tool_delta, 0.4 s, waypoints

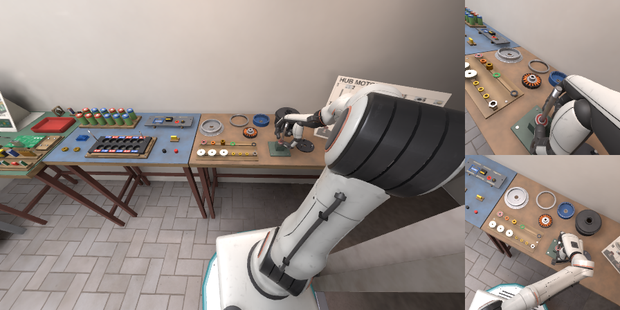R 235 526 542, -30 95 -12, -37 0 93, 17, tips 24 40 155, 24 93 157, 9 63 98, -14 59 85, -32 57 78. Base. Head -9 49. Camera 1416, 0 75 66, 100 0 0

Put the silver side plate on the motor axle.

R507500477t500500500i500500500m500499508r500498508l501500505 B500500500
